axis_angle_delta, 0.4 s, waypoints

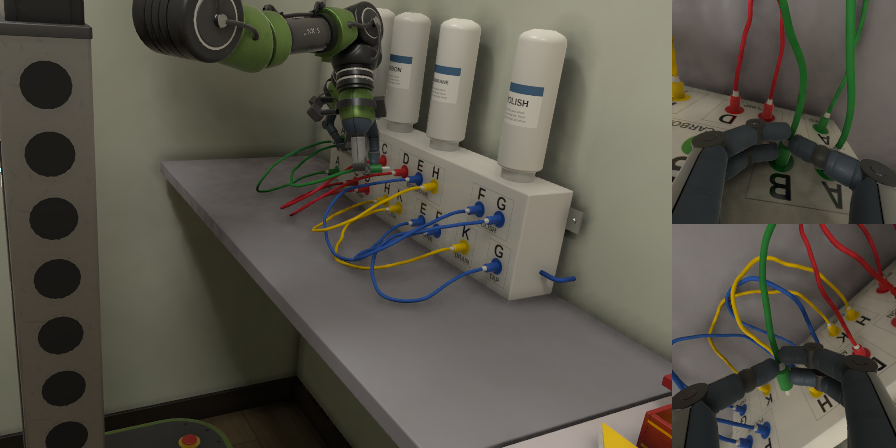R 380 -128 148, 33 10 -94, 55 79 28, 3, tips 0 -13 128, 12 4 131, -12 11 130. L 486 154 113, 13 1 -99, -15 99 -1, 2, tips 0 12 128, 12 -3 130, -12 -11 131. Base. Camera -188 -1060 436, 46 82 -34, 89 -46 9

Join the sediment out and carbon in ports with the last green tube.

right position: 0.0 0.0 0.0; gripper: 0.0; thumb: 0.0 0.5 -0.3; index: 0.0 -0.5 -0.3; middle: 0.0 -0.4 -0.2
left position: -0.3 0.0 0.5; rotation: 0.29 0.84 0.46 0.1; gripper: 2.3; thumb: 0.0 1.0 0.2; index: 0.0 -1.9 0.1; middle: 0.0 -1.0 0.0
base: 0.0 0.0 0.0
